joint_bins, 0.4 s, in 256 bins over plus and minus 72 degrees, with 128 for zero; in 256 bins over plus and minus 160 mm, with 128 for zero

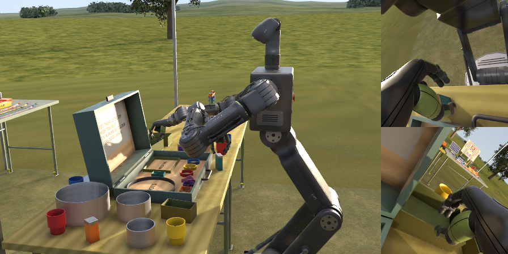R joints 50 38 -61 84 8 -53 67, 654 -243 94, 36 -5 -93, 92 -15 36, 23, tips 15 28 124, 24 65 125, 6 66 125, -10 40 66, -21 39 60. L joints 54 22 -71 113 94 -88 -62, 251 -4 122, 0 0 -100, 85 53 -1, 39, tips 15 -20 124, 24 -74 125, 7 -74 125, -10 -40 66, -22 -39 60. Torso joints 444. Base. Camera -69 1691 668, 25 -94 -24, -97 -26 -2

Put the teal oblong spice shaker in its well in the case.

128 128 128 128 128 128 128 59 128 128 128 128 128 128 128 128 128 128 128 128 128 128 128 135 108 125 110 129 129 130 104 128 128 128 128 128 128 128 128 128 128 128 128 128 128 128 128 128 128 128
